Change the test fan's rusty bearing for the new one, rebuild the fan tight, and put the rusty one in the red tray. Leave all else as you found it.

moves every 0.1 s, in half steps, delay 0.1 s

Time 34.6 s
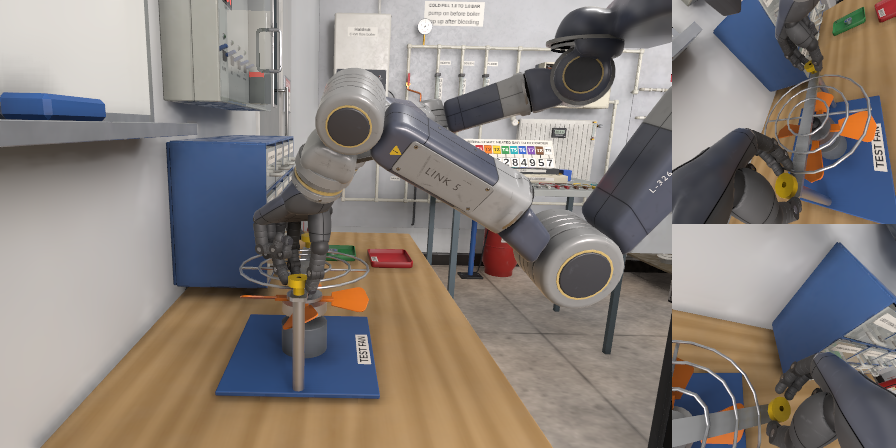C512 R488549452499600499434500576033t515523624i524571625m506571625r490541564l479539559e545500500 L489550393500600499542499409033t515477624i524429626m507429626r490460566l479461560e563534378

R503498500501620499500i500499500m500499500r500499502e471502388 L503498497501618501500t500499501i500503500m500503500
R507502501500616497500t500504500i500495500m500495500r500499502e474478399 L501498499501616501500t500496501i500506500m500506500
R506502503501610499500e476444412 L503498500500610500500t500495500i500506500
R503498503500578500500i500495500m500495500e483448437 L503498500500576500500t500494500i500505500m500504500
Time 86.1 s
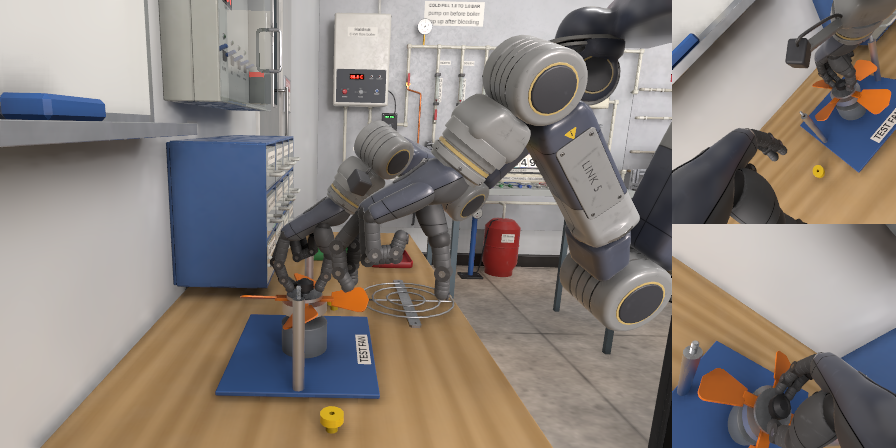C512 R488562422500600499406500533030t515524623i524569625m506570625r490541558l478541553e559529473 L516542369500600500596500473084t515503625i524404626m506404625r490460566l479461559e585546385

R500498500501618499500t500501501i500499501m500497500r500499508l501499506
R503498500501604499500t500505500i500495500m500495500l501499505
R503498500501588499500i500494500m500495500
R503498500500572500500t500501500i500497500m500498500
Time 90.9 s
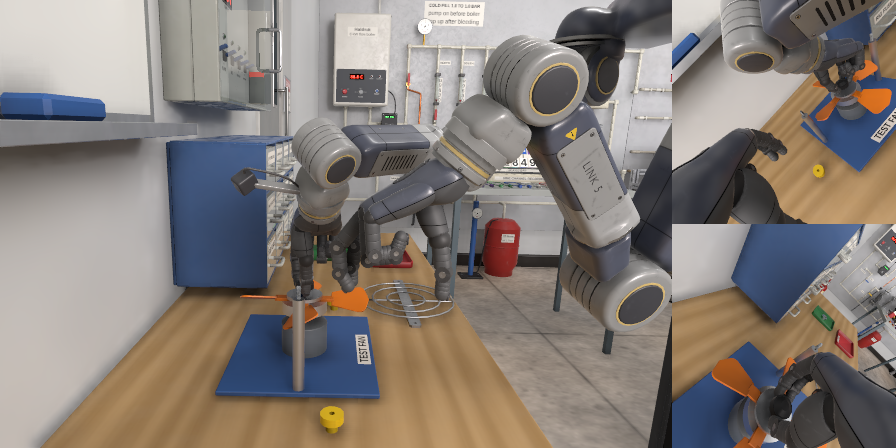C512 R488561422500600500478500597020t515529624i524564624m506564624r490540561l479539555e554516448 L516542368500600500596500473084t515503625i524404626m506404625r490460566l479461559e585546385

R503498503500416503500r500500497l500500498
R503498503500398500500
R503498503500386500500t502525491i498489497m500491496r500501498l500501498
R503498503500380500500e537548598
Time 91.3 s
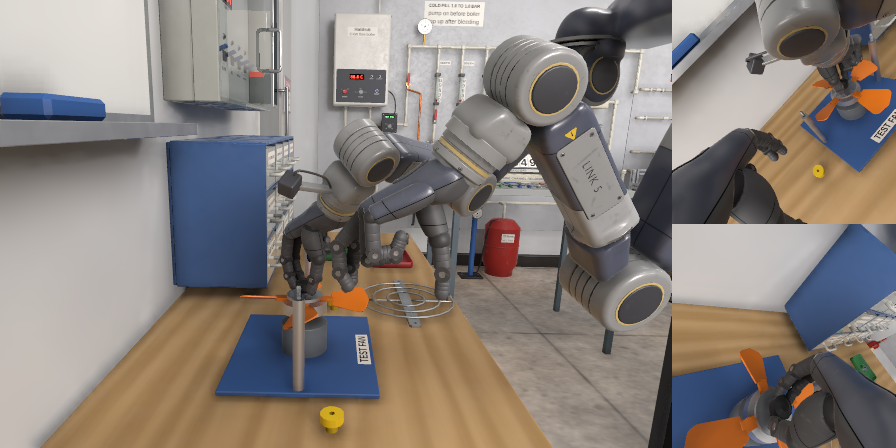C512 R488561422501600500422501562020t516529624i524564625m505563624r491540558l479539553e560530466 L516542368500600500596500473084t515503625i524404626m506404625r490460566l479461559e585546385

R504498501500380500500t501523492i498490497
R504500501499382501500m500492497r499501499l500501499
R506498503499384501500t500521493
R506498503499390501500r499501499e500492555
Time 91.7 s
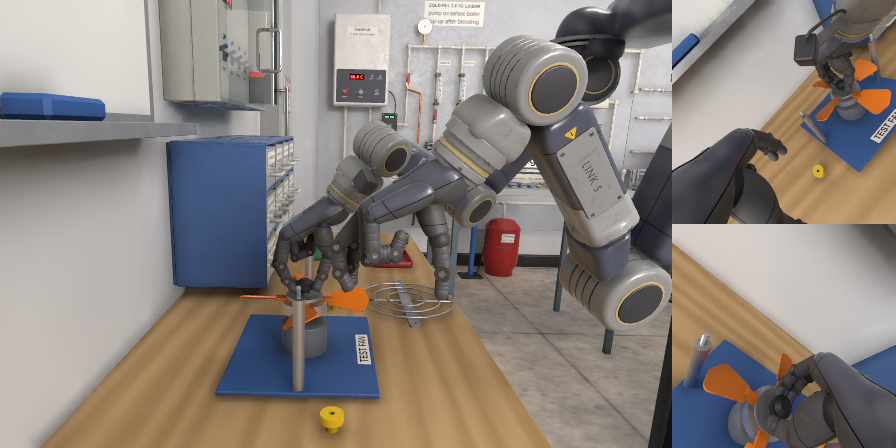C512 R489561422501600500402501480020t517530624i523565625m505564625r490541557l478541551e566536482 L516542369500600500596500473084t515503625i524404626m506404625r490460566l479461559e585546385

R504500501499394501500t499520493i499488496r500502499l500501500
R504500504499394501500
R504500504500394500500
R503500503500392500500t500521492i498487496m500489495
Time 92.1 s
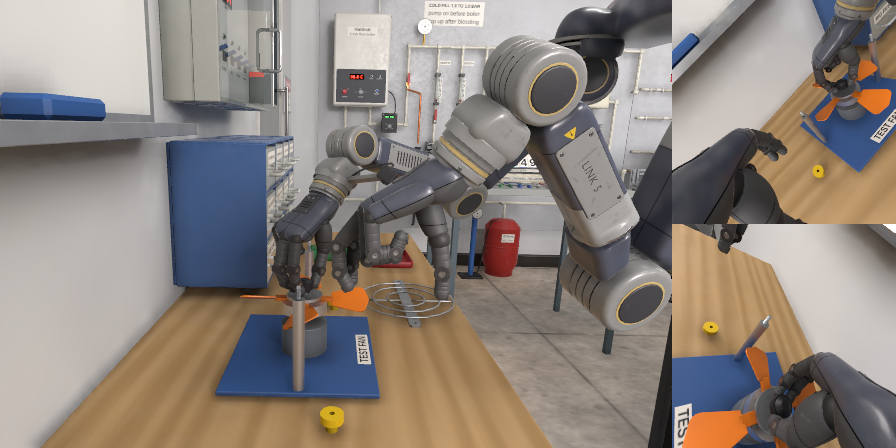C512 R489561422500600501445500417020t516531624i524566625m505565625r490543556l478542551e560529489 L516542369500600500596500473084t515503625i524404626m506404625r490460566l479461559e585546385

R503500503500388500500
R503498503497412500500t500511497i499493498m500494498
Rt501500500i500501500m500500501
R506498503500516500500t500499500i500502500m500502500
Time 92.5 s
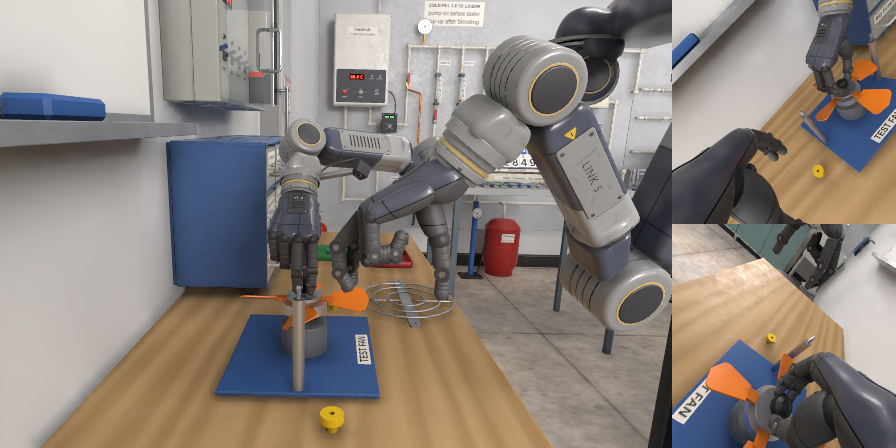C512 R488561422500600500509500400020t516530624i524566625m505565625r490543556l478542551e550518484 L516542368500600500596500473084t515503625i524404626m506404625r490460566l479461559e585546385

R506500503500568500500t500498500i500503500m500503500
R504500501500598500500t500497500i500503500m500503500
R501498499500604500500t500497500i500503500m500502500
R501498496500604500500m500501500
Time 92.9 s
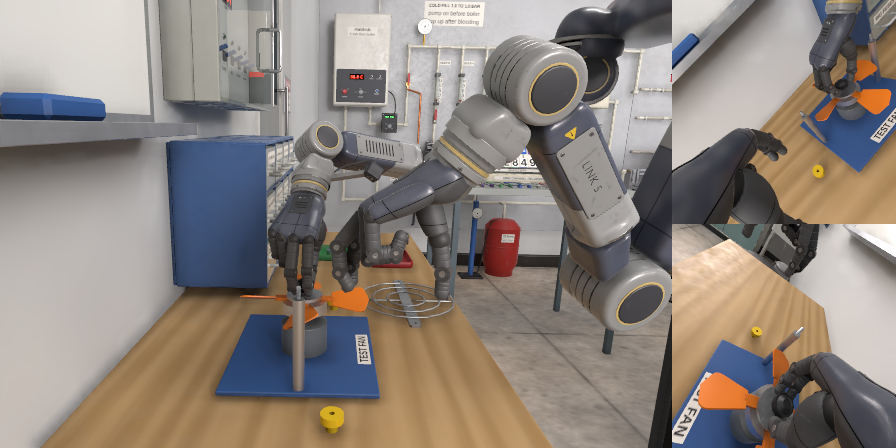C512 R489561423500600501458500409028t515527624i524569625m505570625r490543556l478542551e561529489 L516542369500600500596500473084t515503625i524404626m506404625r490460566l479461559e585546385

R501498496499604501500i500499500
R501498496499604501500t500498500i500499500r500499502l500499501
R501498499500606500500t500497500m501500500r500498506l501498505e500508459
R500500500501610499500i500501500r500499504l500498503
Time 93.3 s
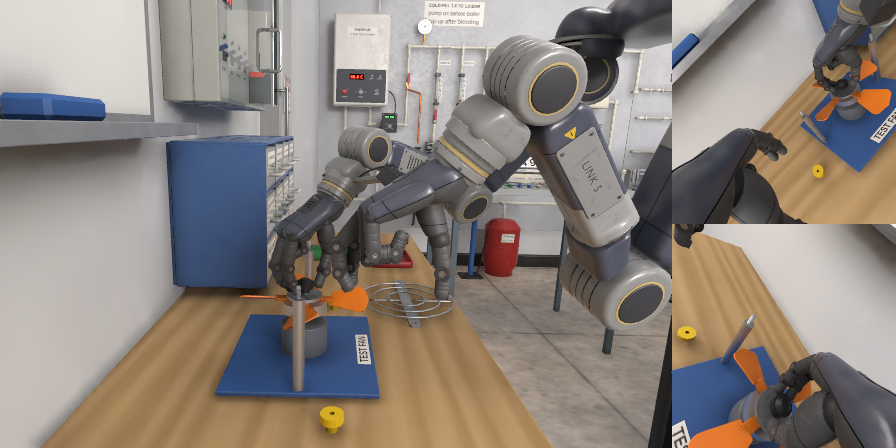C512 R489561422500600499407500464030t515525624i524570625m505570625r490542557l478542551e566535483 L516542369500600500596500473084t515503625i524404626m506404625r490460566l479461559e585546385

R499500499501616499500r500497504l501498505
R499498499501618501500r500498504l500499504
R500498500501620501500
R501498501501620499500m500499500r500501504l500500503e457438399
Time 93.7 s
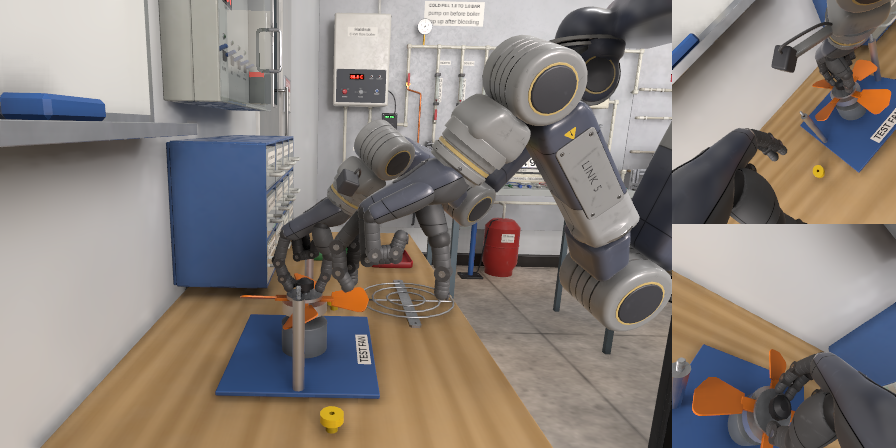C512 R488561422499600499412500547032t515523624i524571625m506570625r490539563l478539557e560530466 L516542369500600500596500473084t515503625i524404626m506404625r490460566l479461559e585546385

R503498500501608499500t500503501i499496501m500495500l501500502
R501496501501592499500
R501498501500580500500t500504500i500495500m500495500
R504498501500552500500t500501500m500499500
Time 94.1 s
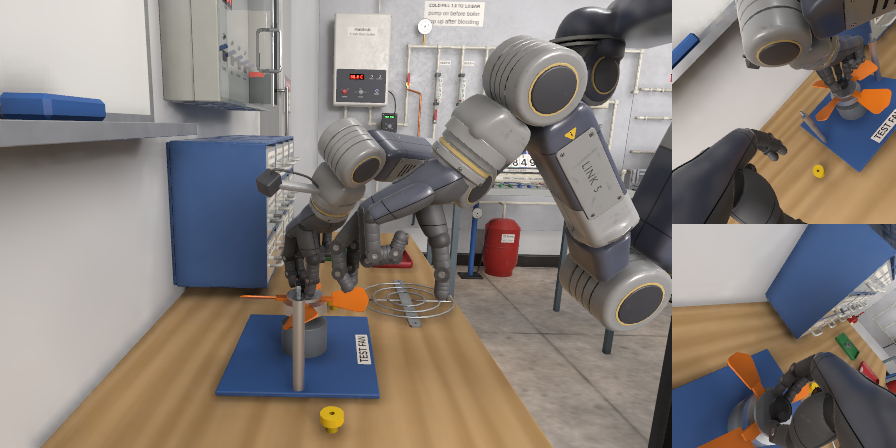C512 R488561422500600500469500595027t515525625i523567626m506566625r490540566l479539560e553515448 L516542368500600500596500473084t515503625i524404626m506404625r490460566l479461559e585546385

R504498501500516500500t501509498i500495499m500497499r500500499l500500499
R503500503500476500500t502519494i499491497m500492496r500500497l500500497
R503498503500442500500t502519494i498491497m500490496
R503498503500422500500t501519494m500490496r500500497l501500497
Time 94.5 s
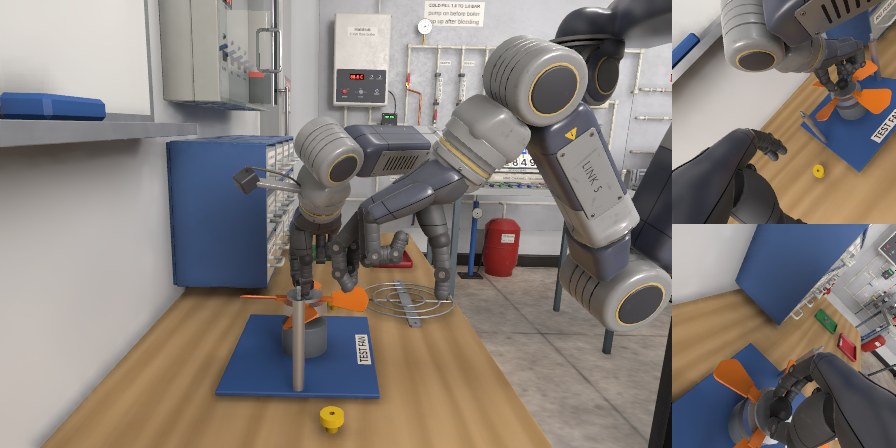C512 R488561422500600500471500596020t516529624i524563625m506565625r490540564l479539558e555519451 L516542368500600500596500473084t515503625i524404626m506404625r490460566l479461559e585546385

R503498503500404500500t499521493i499491497m500490496r500500497l501501497e522562587
R504498501500390500500t499523492i499490497m499489496r500500497
R504498501500382500500t499525491i499489496m499488495r500500497l500500498
R506498503500380500500r500500497l500500498
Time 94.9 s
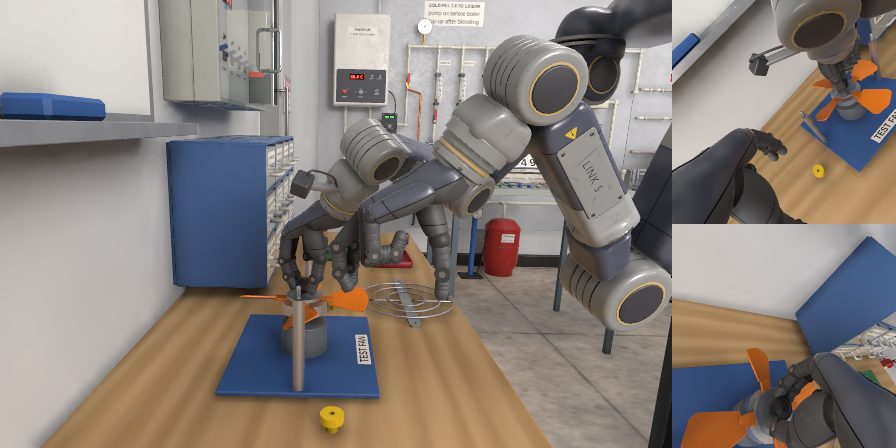C512 R488561422500600500414500551019t518529624i524563625m506564625r490540561l479540555e561531470 L516542368500600500596500473084t515503625i524404626m506404625r490460566l479461559e585546385

R506498503500382500500t498523492l500500498e531528584
R504498504500384500500t498521493i498490497m500489495r500501498l500501498
R504498504499388501500t498519493
R504498504499394501500t498518494i498491497r499501499l500501499
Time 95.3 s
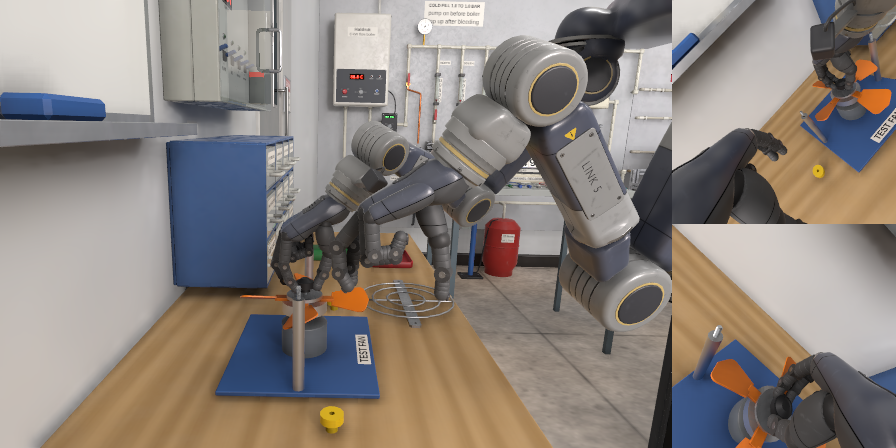C512 R489561422500600501406501467019t517530624i524563625m505565625r491541558l479540552e566535485 L516542369500600500596500473084t515503625i524404626m506404625r490460566l479461559e585546385

R503500506500396500500t498517494r499501499l500501499
R502500504499396499500m500488495
R500498506499396499500r500501499
R502500507499392499500t500519494m500487495r500501499
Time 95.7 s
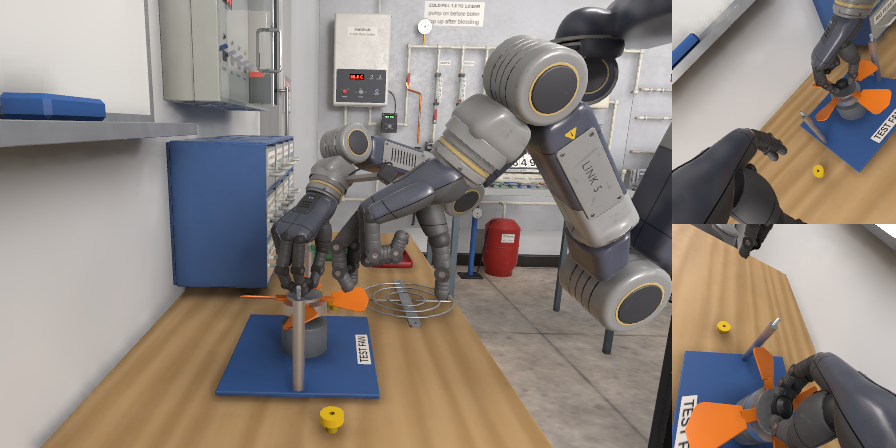C512 R489561422500600501456501410019t515530623i524563625m506566625r490542557l478542551e558527488 L516542369500600500596500473084t515503625i524404626m506404625r490460566l479461559e585546385

R500498506499400499500t500521493i498489497m500486495
R502492504499440499500t501521492m500485494r500501499
R502488504499478499500
R503490503t501521493m499486494
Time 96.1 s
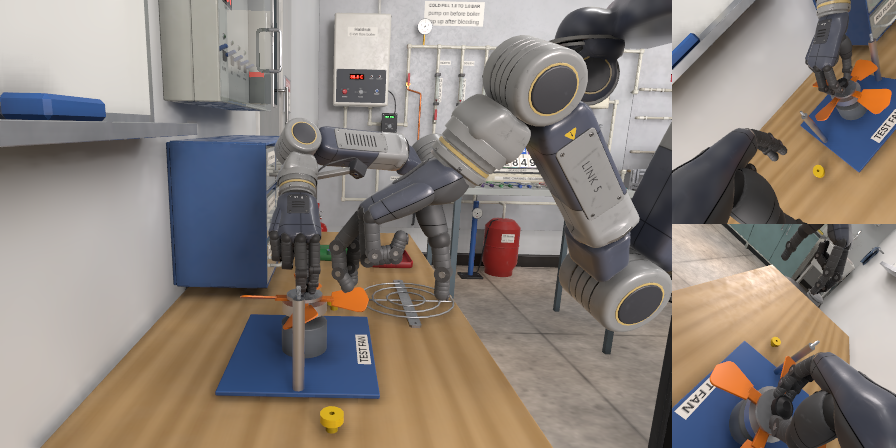C512 R489561423500600500511500401019t515530623i523563625m506566625r490543556l478542551e550517483 L516542368500600500596500473084t515503625i524404626m506404625r490460566l479461559e585546385

Rt500519493i499490496
Rt500518494m500487495
Rt500517494i499492497m500488495
Rt501517495m500488495
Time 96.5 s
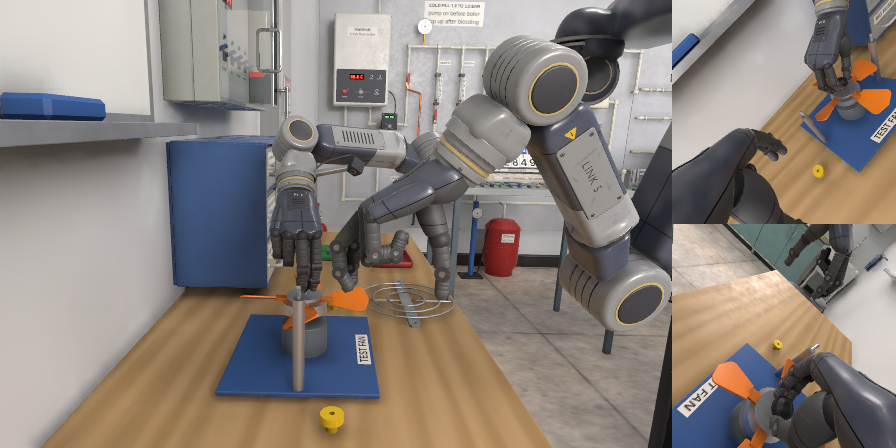C512 R489560423500600500512500401019t514530623i524562624m506566625r490543556l478542551e549517483 L516542369500600500596500473084t515503625i524404626m506404625r490460566l479461559e585546385

hold
R502492504500504500500t502519494i499491498m500487495 L500500506
R503468506500510500500 L491502524500506500500
R509446514499520501500t501516495i499494498m500489496e508502532 L479504549500514500500
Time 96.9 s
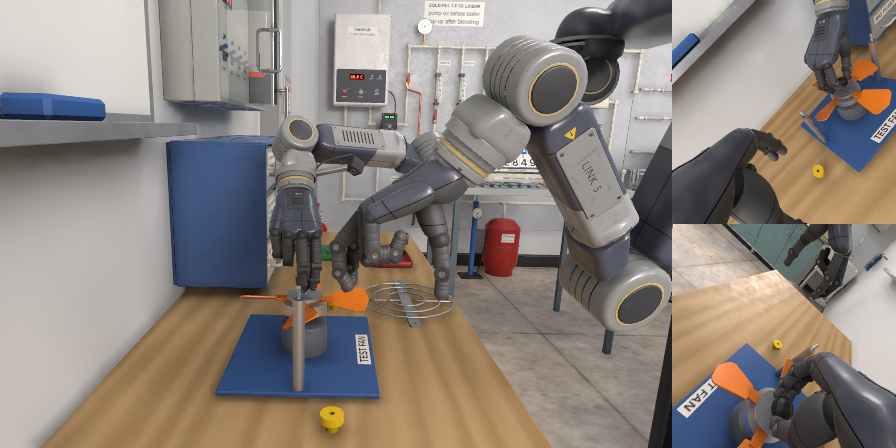C512 R489559423500600500510500401019t514529624i524562625m506565625r490543556l478542551e550517484 L515542369500600500596500473084t515503625i524404626m506404625r490460566l479461559e585546385

R527448542500538500500t500512497i499496499m500492497 L465506572499520501500
R544460567500554500500t500511497 L459508588499524501500
R556478586500558500500t500513496i499495498m500491496 L453510599500526500500
R559492597500558500500t501515495i499494498 L449510606500528500500
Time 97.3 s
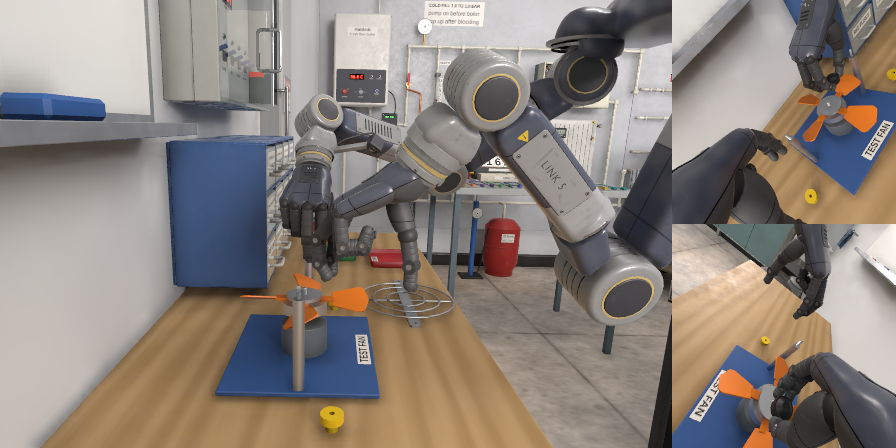C512 R495549433499600500479500402020t514529624i524562625m506565625r490543556l478542551e562527498 L507544386500600500591500458084t515503625i524404626m506404625r490460566l479461559e582544389

R554510603500558500500t501517495m499490496 L445512611501530501500
R544524605500560500500t502521493i498492497m499488495 L445512611501532501500
R527540605500562497500t502524492i498491497m499487495 L448520608501532501500e468470531
R511554602501564499500t502526491i498489496m500485494 L452532598500530503500e471472528
